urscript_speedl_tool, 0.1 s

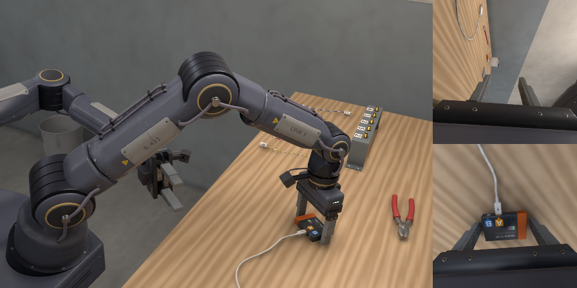R 258 675 832, 0 100 0, -40 0 92, 90. L -54 562 774, 47 1 -88, -1 -100 -1, 51. Camera 689, 3 49 87, 100 -5 0

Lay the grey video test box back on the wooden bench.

speedl(in_tool([-0.005, -0.006, -0.058, 0.00, 0.00, 0.00]), a=5) # right
rq_move(39) # right
speedl(in_tool([0.000, 0.000, 0.000, 0.00, 0.00, 0.00]), a=5) # left
rq_move(138) # left
